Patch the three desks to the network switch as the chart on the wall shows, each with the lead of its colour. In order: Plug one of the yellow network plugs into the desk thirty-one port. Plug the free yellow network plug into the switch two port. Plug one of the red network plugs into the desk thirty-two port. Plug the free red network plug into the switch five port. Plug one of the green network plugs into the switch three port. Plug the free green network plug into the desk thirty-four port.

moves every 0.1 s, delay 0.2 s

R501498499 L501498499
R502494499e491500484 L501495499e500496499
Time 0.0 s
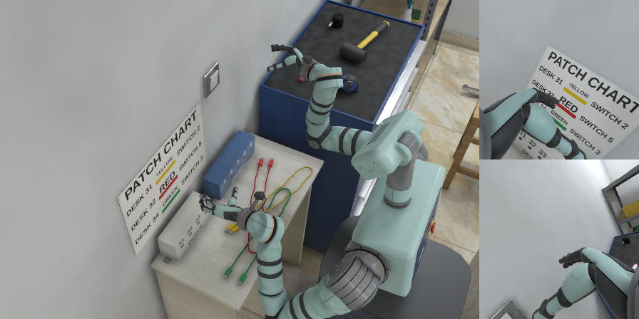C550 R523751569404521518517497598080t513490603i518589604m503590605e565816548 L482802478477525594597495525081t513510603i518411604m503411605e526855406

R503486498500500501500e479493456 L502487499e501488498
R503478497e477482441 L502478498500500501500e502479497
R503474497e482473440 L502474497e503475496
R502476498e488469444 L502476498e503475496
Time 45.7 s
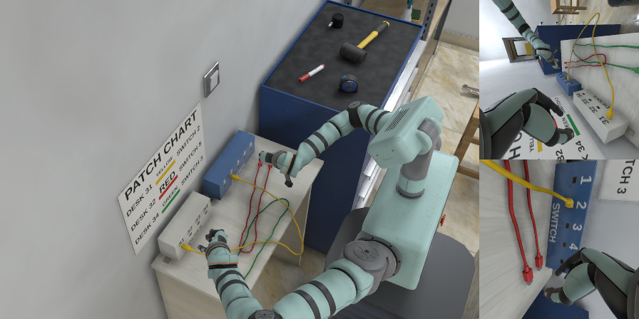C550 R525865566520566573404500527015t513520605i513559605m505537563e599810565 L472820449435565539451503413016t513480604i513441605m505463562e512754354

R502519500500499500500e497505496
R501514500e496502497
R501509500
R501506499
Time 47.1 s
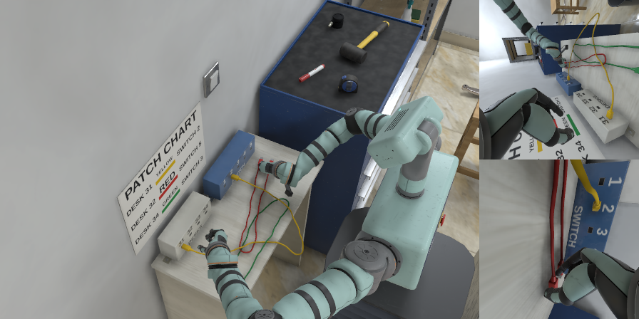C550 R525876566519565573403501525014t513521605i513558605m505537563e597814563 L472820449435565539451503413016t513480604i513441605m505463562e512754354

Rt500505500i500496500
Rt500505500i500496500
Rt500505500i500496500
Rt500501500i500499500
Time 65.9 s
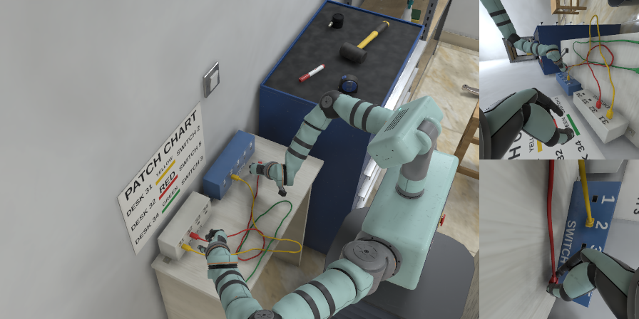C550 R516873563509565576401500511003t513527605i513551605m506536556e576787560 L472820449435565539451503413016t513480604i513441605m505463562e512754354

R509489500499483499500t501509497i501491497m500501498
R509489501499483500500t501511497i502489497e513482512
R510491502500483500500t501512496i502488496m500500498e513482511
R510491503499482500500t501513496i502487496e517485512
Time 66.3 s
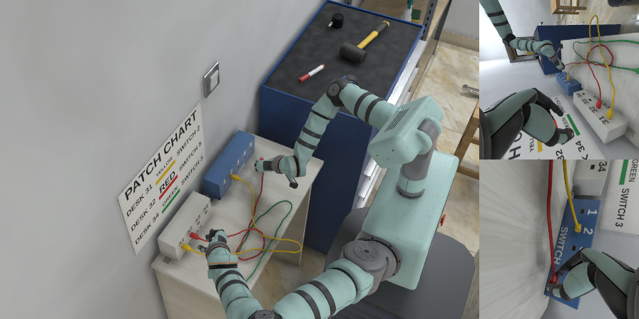C550 R519867563488566574401500483004t513528604i513550605m506538554e582779566 L472820449435565539451503413016t513480604i513441605m505463562e512754354

R511492503499482500500e523490514
R512493504499483499500e528495515
R512495505499483499500t501512496i502487495e531498515
R512495506499482500500e531499513
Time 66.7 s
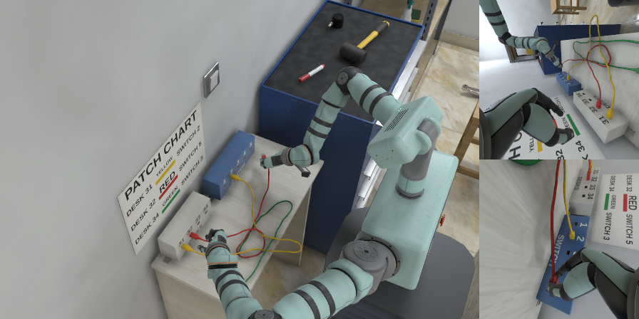C550 R522865563471566569408501461003t513528604i513550606m506537553e592774572 L472820449435565539451503413016t513480604i513441605m505463562e512754354

R512496507499482500500e527497510
R509497508499482500500e522497507
R506499510499482500500e521502506
R502500510499483500500
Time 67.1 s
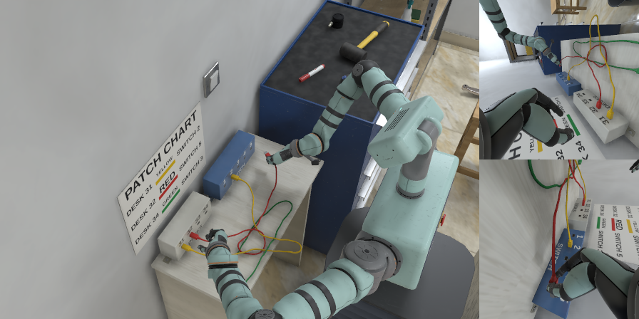C550 R527863566452567556424501435003t513528604i513550605m506537553e604773576 L472820449435565539451503413016t513480604i513441605m505463562e512754354

R497501509499483500500e517514504
R494502508499484500500e510515502
R494502507500486499500
R492501507500489499500
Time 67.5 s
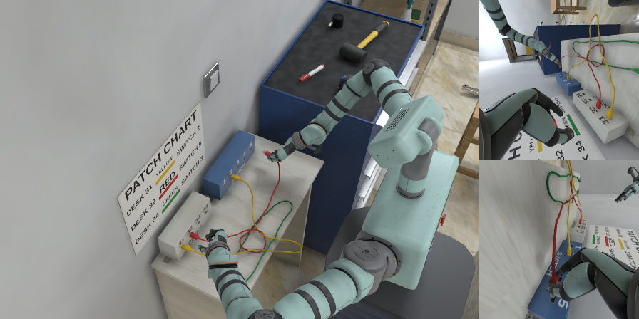C550 R525864569439568541443500418003t513528604i513550606m506537553e611777578 L472820449435565539451503413016t513480604i513441605m505463562e512754354

R489502506500492499500t500508498i502491497
R488501505500496500500t500505499i501494498
R490499504m500500501
R494498503m500500502
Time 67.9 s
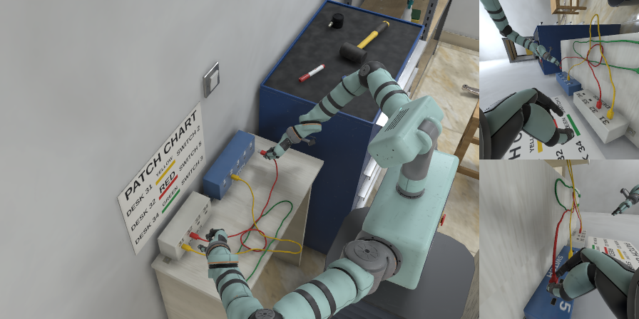C550 R521865572436569534454500411003t513528604i513551606m506537553e603776576 L472820449435565539451503413016t513480604i513441605m505463562e512754354

R499498502500500500500
R501498500
hold
hold
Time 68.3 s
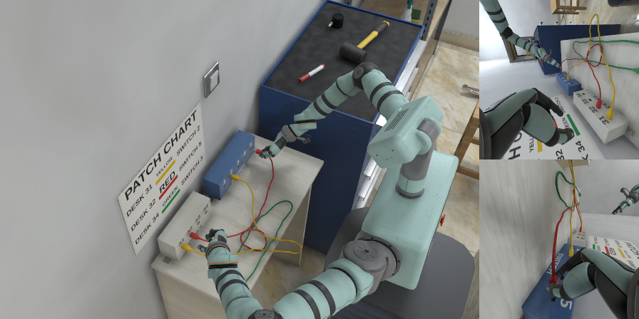C550 R518865573435569533454500411004t513527605i513551606m506537555e601776576 L472820449435565539451503413016t513480604i513441605m505463562e512754354

hold
hold
R499499501500499501500
R497498502499498502500
R497498501
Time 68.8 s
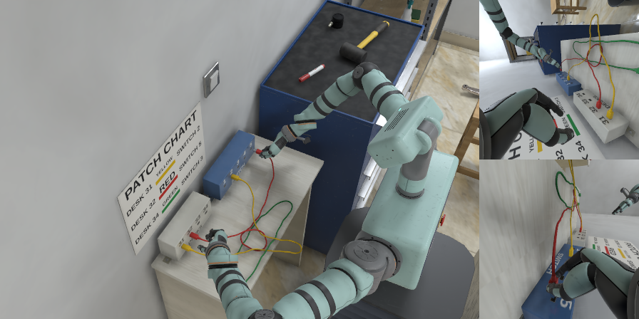C550 R518865573435568533455500411004t513527605i513551606m506537555e601776575 L472820449435565539451503413016t513480604i513441605m505463562e512754354

R498499501
R498499502
R498498501
R497498501
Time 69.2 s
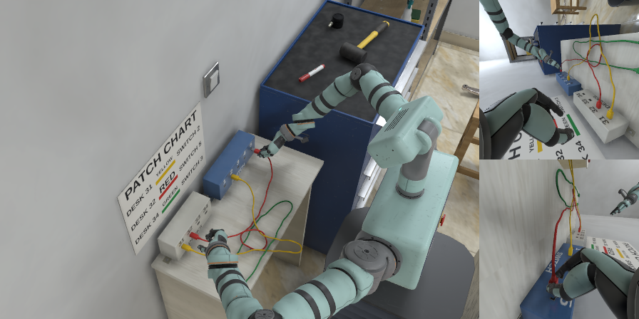C550 R516865574434568532456498410004t513527605i513551606m506537555e599777575 L472820449435565539451503413016t513480604i513441605m505463562e512754354

R497498502
R497498502
R496498502t499507498i501493498
R497499502t498508498i501491498
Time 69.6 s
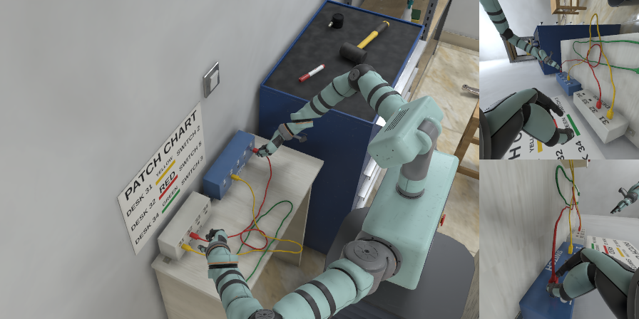C550 R515865575434568532456498410004t513527605i513551605m506537555e598777574 L472820449435565539451503413016t513480604i513441605m505463562e512754354

Rt498507498i501493498
Rt499507498i502491498m500500499
Rt499508497i502490496
Rt499510497i501488496
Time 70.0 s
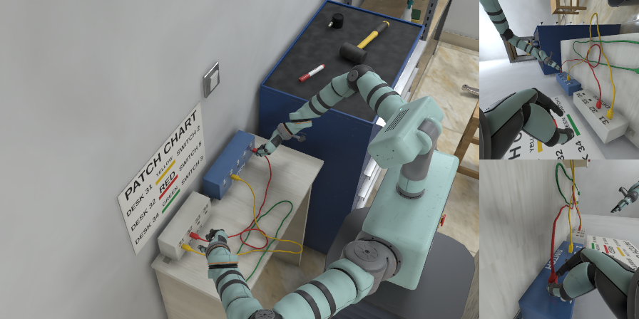C550 R514865575434568532456498410003t513528605i514551606m506537554e597777574 L472820449435565539451503413016t513480604i513441605m505463562e512754354

Rt499511497i501488496m500500499
Rt500513496i502487496
hold
hold
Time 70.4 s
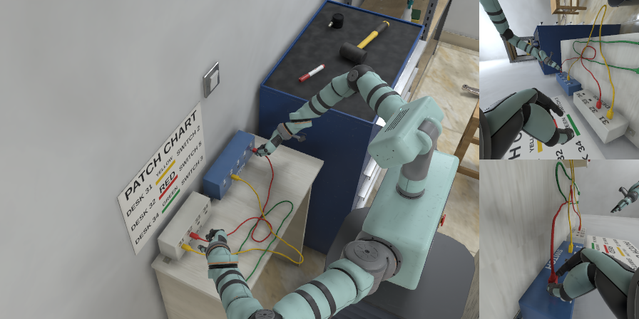C550 R514865575434568532456499410003t513528604i513550606m506537553e597777574 L472820449435565539451503413016t513480604i513441605m505463562e512754354

Ri502487495
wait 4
R499498501
Rt501521492i504479491
R498498502t503532484i507469482
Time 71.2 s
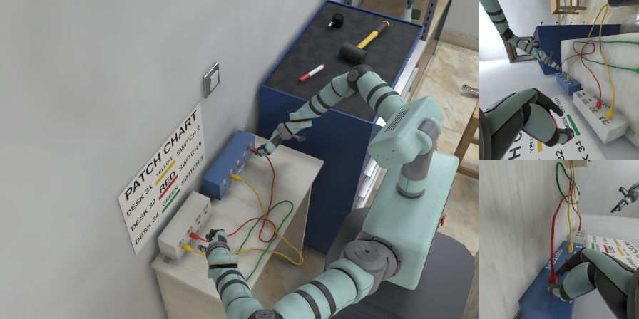C550 R514865575434568532456498410003t513528604i513550605m506537553e597777574 L472820449435565539451503413016t513480604i513441605m505463562e512754354

R497498502t503534481i507466479
R496498503t503534481
R495498503
R495498504
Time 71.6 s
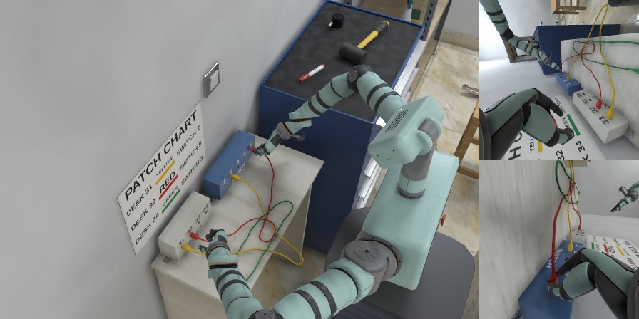C550 R513865576434568532456499410001t513529604i513550605m506537553e596777574 L472820449435565539451503413016t513480604i513441605m505463562e512754354

R494498504
R492499505
R492499505
R494499504
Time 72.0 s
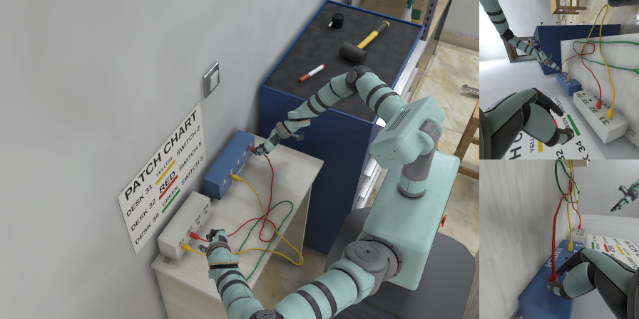C550 R513865576434568531456498410001t514530604i514550605m506537553e594778573 L473820449435565539451503413016t513480604i513441605m505463562e512754355

hold
hold
hold
R498499501
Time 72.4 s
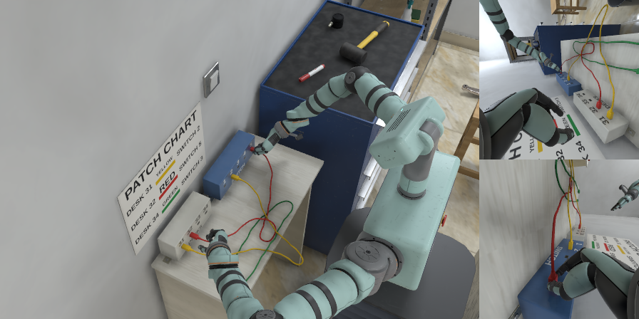C550 R512865577434568531456498410001t514530604i514550605m506537553e594778573 L472820449435565539451503413016t513480604i513441605m505463562e512754355

R500499500
R502499499
R504499498
hold
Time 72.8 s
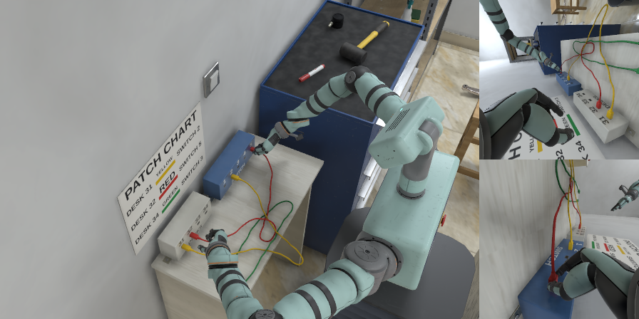C550 R512865577434568532456498410001t513530604i514550605m506537553e595777573 L472820449435565539451503413016t513480604i513441605m505463562e512754355

R503498498t503527487i506470484m500501499
hold
Rt504530484i507468481
R501498499t505533482i508465478
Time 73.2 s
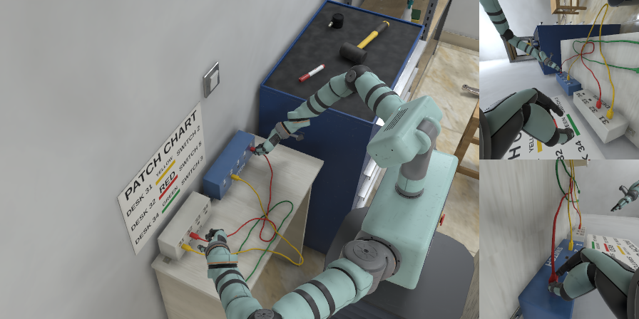C550 R512865577434568532456498410002t512529604i513550605m506538552e596777574 L472820449435565539451503413016t513480604i513441605m505463562e512754354

hold
R502498499
hold
Rt504529486i506469483
Rt501513496i502486495 L504503499500496500500
R503498499t500499500i500501500 L507508499500491500500
R503498499 L509512499500487499500
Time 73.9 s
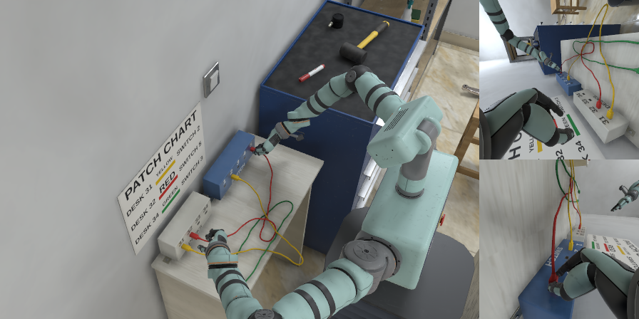C550 R512865577434568532456498410002t512529604i513550606m506538552e596777573 L472821449435565538451503413016t513480604i513441605m505463562e512754354

R503497499t500499500i500501500 L510514499500484499500
R505492498t501499500i500501500 L510516498500482500500
R507484496t501495499i500503499 L510517498500481500500
R510474493t501492500i500507499m500500502 L510516498499481500500
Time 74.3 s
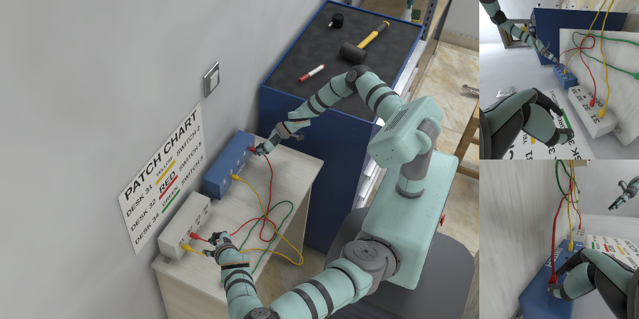C550 R513864576434568532456499410006t511527604i513553606m506538552e597776574 L475827449429566524471503404016t513480604i513441605m505463562e509757357

R514466490i500506499m500499504 L510515499499482499500
R517461487t500496500i500503500m499499506 L510516499500482499500
R518459484t500499500 L509516498500481500500e484518523
R517459482m500500505 L509516498500481500500e485521527
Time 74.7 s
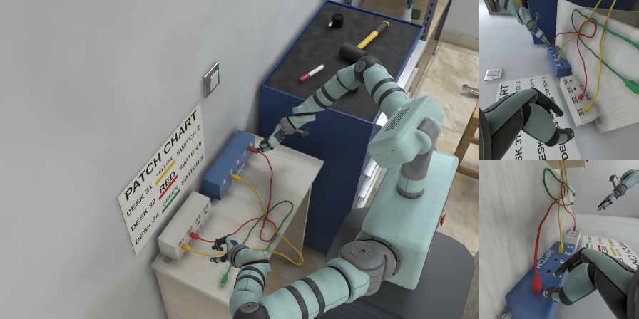C550 R518852573434568532455499411015t512520604i513559605m506538555e606764576 L479835447426567502500503400016t513480604i513441605m505463562e503763364

R517460482m500500502 L509516499499482500500e486522526
R516463483m500500502 L509516499499482500500
R514467484m500500502 L508516499500481500500
R512471486 L508516499500481500500
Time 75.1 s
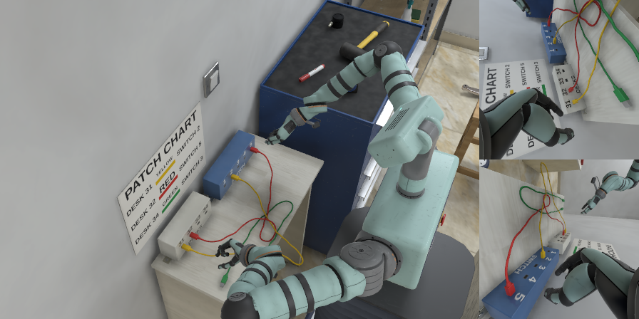C550 R527833565434568532455499411016t512520604i513559605m505537560e619753576 L483844446430568479531502405016t513480604i513441605m505463562e497773375

R510476488 L508515498499481500500
R508481490 L509515498499481500500e498530522
R506486493 L509516498500482500500
R503492496 L509515498500482500500
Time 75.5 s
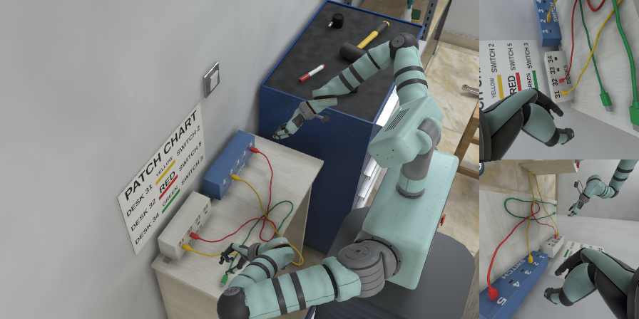C550 R531822560434568532455499411016t512520604i513559605m505537562e626746574 L487852445440568459557501418016t513480604i513441605m505463562e496787385

L510515497500482499500
L509514497500483500500
L508512497499485500500e508526511
R501498499 L508509498499487500500e507520510
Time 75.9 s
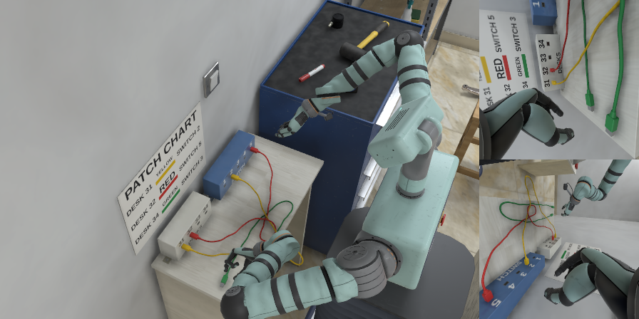C550 R532821559434568532456498410016t512520604i513559605m505537562e627745574 L491858443452569446575501434016t513480604i513441605m505463562e499802390

L507507498500490500500e507517507
L506507497500493500500
L505506497500495500500
L504503498
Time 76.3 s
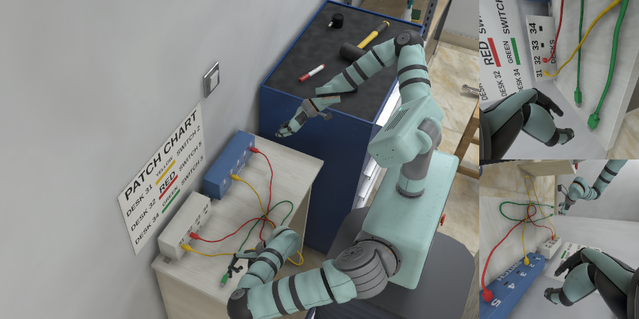C550 R532821559434568532456498410016t512520604i513559605m505537562e627745574 L495863442464569437587500450016t513480604i513441605m505463562e502810393

hold
hold
hold
hold
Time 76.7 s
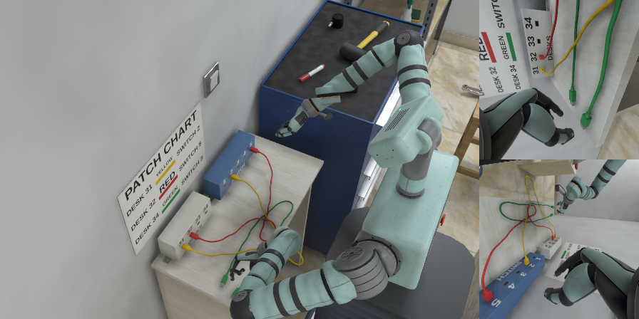C550 R532821559434568532456498410016t512520604i513559605m505537562e627745574 L496865442465569436588500452016t513480604i513441605m505463562e502811393

hold
hold
R500498498 L500499498
R499498498 L500499497
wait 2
L501505498500503500500
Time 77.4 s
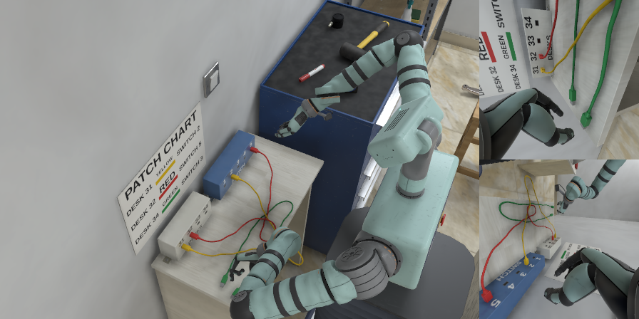C550 R531821559434568532456498410016t512520604i513559605m505537562e626745574 L495865441465569436588500452016t513480604i513441605m505463562e502811393

L502511496500506500500
L502513496501507500500
L502514496501507500500
L502513497500506500500
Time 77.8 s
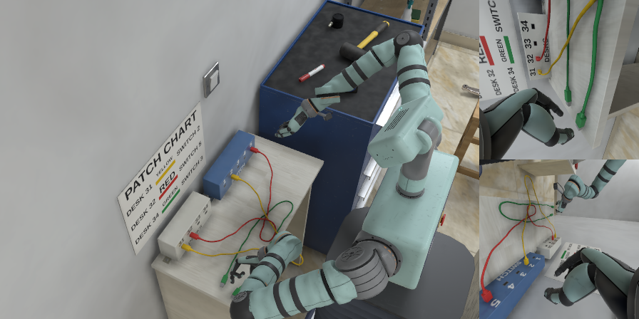C550 R531821559434568532456498410016t512520604i513559605m505537562e626745574 L496869441461569439584500446016t513480604i513441605m505463562e502810392

L501511498
L501508499501501500500
L501505499
L501502499500500500500
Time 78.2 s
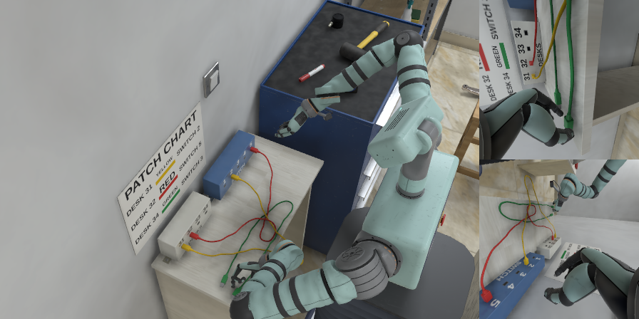C550 R531821559434568532456498410016t512520604i513559605m505537562e626745574 L496875440457569442581500441016t513480604i513441605m505463562e502811392

hold
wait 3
Lt500495500i500505500
hold
Li500505500
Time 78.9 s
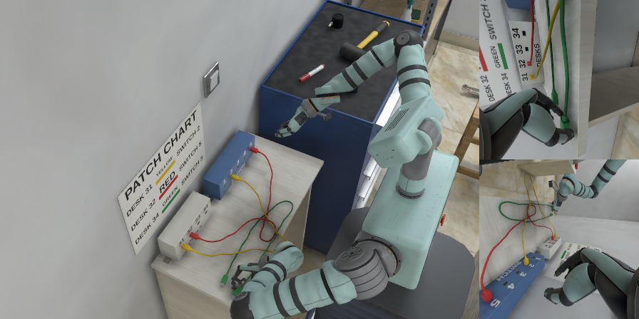C550 R531821559434568532456498410016t512520604i513559605m505537562e626745574 L496876440457569442581500441014t513479604i513442605m505463562e503811392

Lt500496500i500505500
Li500505500
Lt500496500i501505500
Lt500499500i500501500
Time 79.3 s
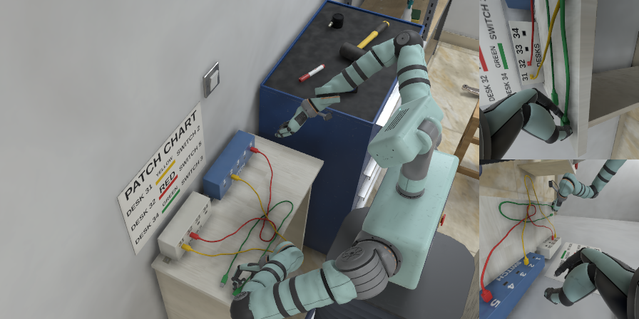C550 R531821559434568532456498410016t512520604i513559605m505537562e626745574 L496876440457569442581500441006t513474604i513448606m505463562e503811392

Lt500496499i500505498
Lt500491497i501510496m500500497
Lt501488496i502512495
Li502511496
Lt501488496m500500497
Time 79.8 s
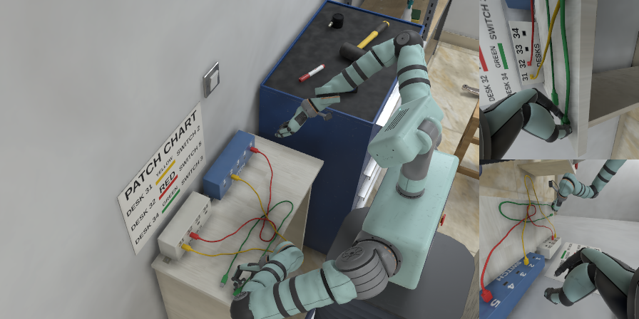C550 R531821559434568532456498410016t512520604i513559605m505537562e626745574 L496876440457569442581500441004t513473604i513450605m505463561e503811392

hold
Lm500500497
hold
L502494499500502500500m500500498
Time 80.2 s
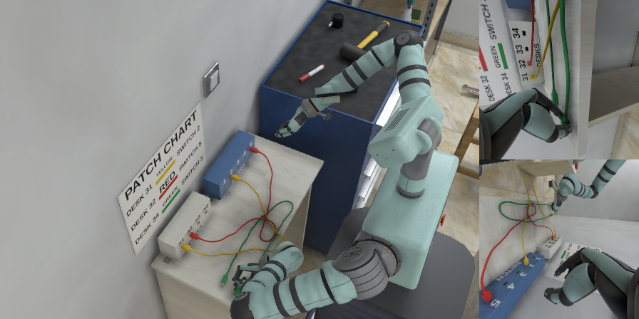C550 R531821559434568532456498410016t512520604i513559605m505537562e626745574 L496876440457569442581500441004t513473604i513450605m505463558e503811392

L504485497500507500500e494486496
R501498499 L502480497500512500500m500500498e490476494
L499481499500515499500e488471494
L495484502500517499500m500500498e488468495
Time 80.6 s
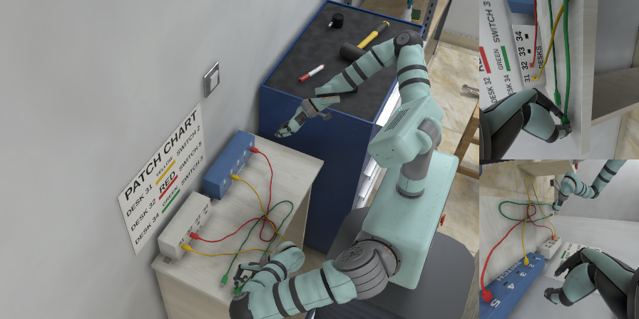C550 R531821559434568532456498410016t512520604i513559605m505537562e626745574 L496872440453569445576500435004t513473604i513450605m505463555e500806391

L492486503500518500500e490467495
L491487503500519500500
L491489503500519499500
L491490503500518499500
